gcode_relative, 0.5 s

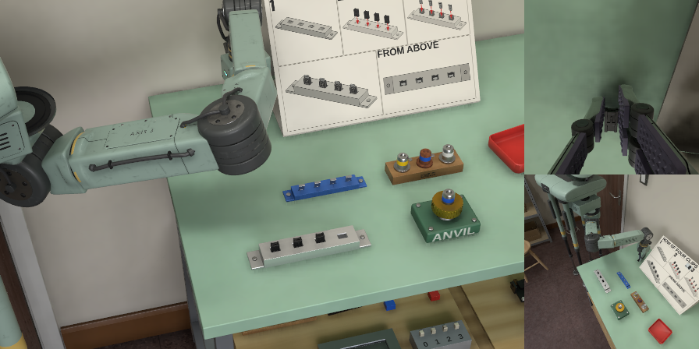R 682 106 27, 1 0 -100, 100 -7 1, 14. Base. Camera 86 -1140 1121, 33 66 -67, 88 -47 -3

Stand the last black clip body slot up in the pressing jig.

G91 G1 X-1.6 Y-50.3 Z78.0 A4.4 B-0.2 C-24.3 S10.9
